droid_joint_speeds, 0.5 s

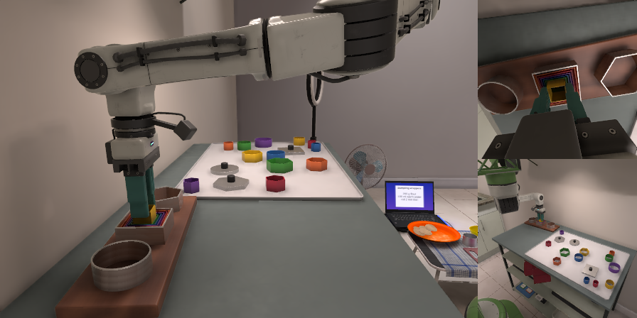R joints -79 75 90 71 -76 -85 -9, 765 355 76, 0 0 -100, 28 -96 0, 30. Torso joints 435. Base. Camera 446 818 289, 29 -92 -25, -96 -29 -3

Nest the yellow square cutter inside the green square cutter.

[0.01, 0.00, 0.04, -0.02, -0.01, 0.04, 0.00, 0.74, 0.001, 0.000, 0.000, 0.000]
